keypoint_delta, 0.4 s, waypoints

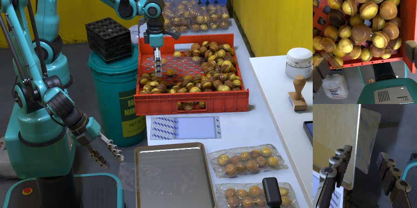R -197 1075 1301, 52 85 -3, -85 53 5, 45. L -45 1015 1785, 0 100 0, 6 0 -100, 116. Camera 1919, -3 55 83, 100 5 0

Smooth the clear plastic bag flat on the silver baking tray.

R493488501501499499501499499 L500500500501500500501500500
